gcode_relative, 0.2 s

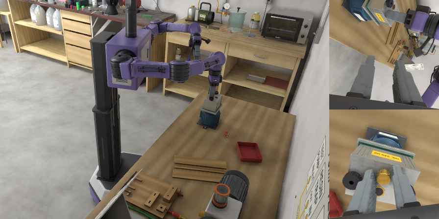R 527 -6 195, 1 -1 -100, -14 99 -1, 28. L 415 201 331, 19 -80 -57, 15 -55 82, 30. Base. Camera 451 -1417 934, -11 84 -53, 98 17 6

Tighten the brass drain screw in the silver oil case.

T1 G91 G1 X-0.3 Y-0.5 Z0.1 A0.0 B0.0 C0.2 S11.0
